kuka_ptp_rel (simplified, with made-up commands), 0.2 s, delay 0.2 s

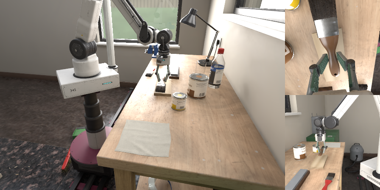R joints -41 23 140 0 90 80, 438 353 76, 1 -1 -100, -62 -78 0, 25. Torso joints 332. Base. Camera 1225 -218 479, -78 43 -46, 48 87 0

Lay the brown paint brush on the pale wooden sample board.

PTP_REL {A1 -2.13, A2 1.05, A3 1.02, A4 0.09, A5 0.06, A6 1.99}
GRIP(0.0)
